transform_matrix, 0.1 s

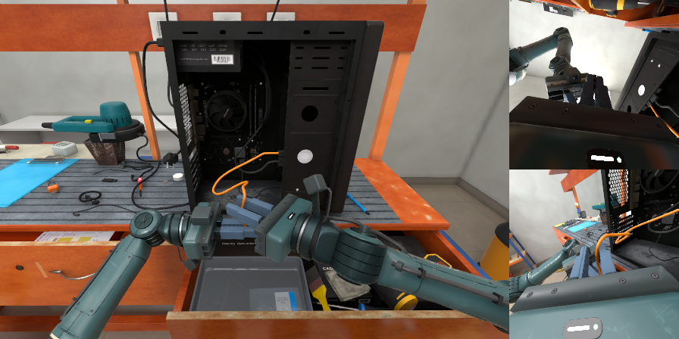R 471 31 1093, 56 83 -2, 83 -56 2, 20. L 470 3 1039, -7 -100 5, 100 -7 6, 5. Base. Head 0 29. Camera 120 0 1360, 88 0 -48, 0 -100 0
right matrix: -0.005 0.827 0.562 0.471 0.026 -0.561 0.827 0.031 1.000 0.018 -0.019 1.093; gripper: 0.020
left matrix: 0.059 0.996 -0.071 0.470 -0.056 -0.068 -0.996 0.003 -0.997 0.063 0.052 1.039; gripper: 0.005
base: 0.000 0.000 0.000
head: 0.001 0.498

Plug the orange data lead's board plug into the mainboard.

right matrix: -0.005 0.827 0.562 0.468 0.026 -0.561 0.827 0.025 1.000 0.018 -0.019 1.094; gripper: 0.040
left gripper: 0.000
